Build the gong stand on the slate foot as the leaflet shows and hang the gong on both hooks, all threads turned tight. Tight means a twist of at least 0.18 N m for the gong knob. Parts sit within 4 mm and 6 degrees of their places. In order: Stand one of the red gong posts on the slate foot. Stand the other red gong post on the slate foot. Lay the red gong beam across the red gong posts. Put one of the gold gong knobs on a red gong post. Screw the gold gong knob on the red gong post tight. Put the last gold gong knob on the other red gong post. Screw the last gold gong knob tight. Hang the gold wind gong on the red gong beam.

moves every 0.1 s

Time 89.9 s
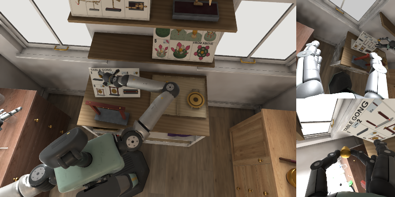C566 R412780414433556548550582473022t500479644i523578645m500519646r477578645e532722358 L294743334521557580591458506126t500576645i523426647m500426647r477426647e291732208

R486500481508477487500
R486500481508477487500
R486500480508477486500e483483508
R488500480507477487500e482481507
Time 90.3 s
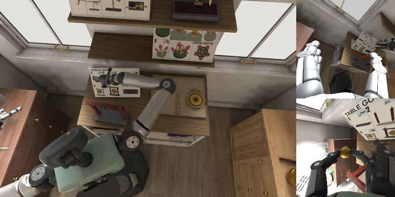C566 R406781405431566531570571504022t500479644i523578645m500519646r477578645e527717361 L294743334521557580591458506126t500576645i523426647m500426647r477426647e291732208

R490500481507476487500
R491501481507476487500
R492501481507476488500
R492501480507476488500
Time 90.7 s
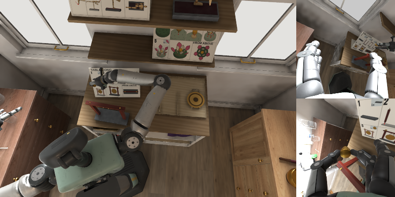C566 R401782397436576514574555537022t500479644i523578645m500519646r477578645e519710363 L294743334521557580591458506126t500576645i523426647m500426647r477426647e291732208

R491500481507476488500
R491500480506476487500e468477505
R491501480506477487500e466477504
R492500481507477488500e464477502
